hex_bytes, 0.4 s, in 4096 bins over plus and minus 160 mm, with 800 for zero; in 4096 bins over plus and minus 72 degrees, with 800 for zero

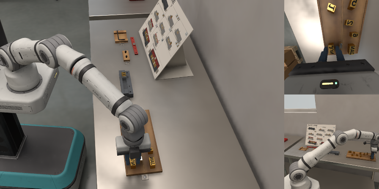R -7 916 605, 0 100 0, 99 0 16, 26. Base. Camera 955, 2 70 72, 100 -3 0

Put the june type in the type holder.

7FE801813800800800FFF800800800
